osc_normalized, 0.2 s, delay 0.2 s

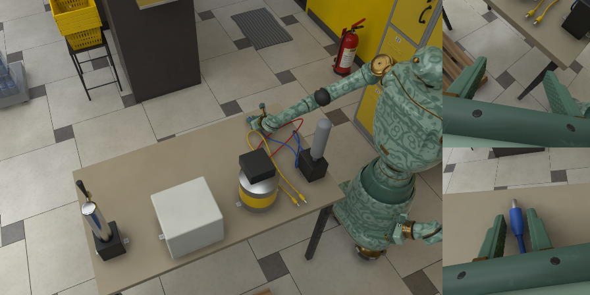R 599 -507 19, 14 -80 -58, -98 -18 1, 29. L 471 318 171, 48 -67 -57, -81 -58 0, 78. Base. Camera 1248 733 1564, -22 -58 -79, -92 39 -3

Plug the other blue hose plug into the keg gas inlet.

[0.003, 0.001, 0.003, 0.000, 0.000, 0.000, 1.00, 0.000, 0.000, 0.000, 0.000, 0.000, 0.000, -0.41, 0.000, 0.000, 0.000]
